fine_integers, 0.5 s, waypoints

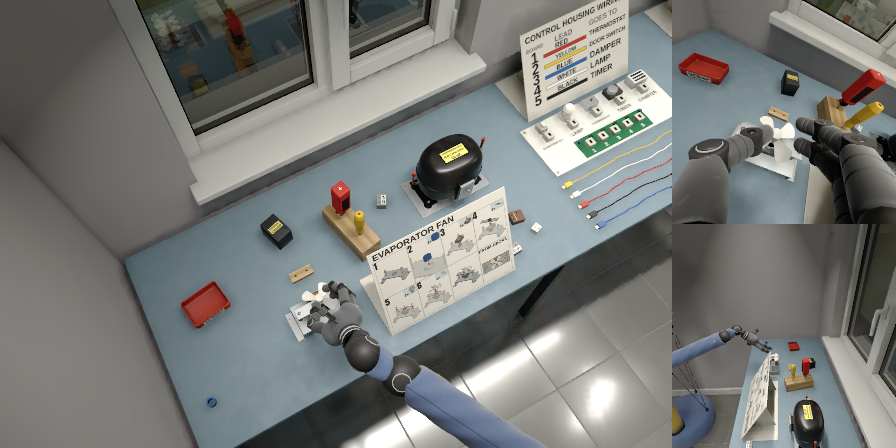R 384 -819 195, 40 -68 -62, -69 -67 28, 27, tips 0 -25 177, 15 24 178, -15 24 178. Base. Camera 272 -321 1642, 6 -44 -89, -100 -4 -4
38425,-81875,19456,22748,-7939,8991,2701,0,-2530,17668,1517,2421,17809,-1517,2421,17809,0,0,0

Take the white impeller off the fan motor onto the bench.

40538,-84482,14529,23147,-7318,9130,2677,0,-2512,17704,1517,2406,17855,-1517,2406,17855,-6,-4,-3
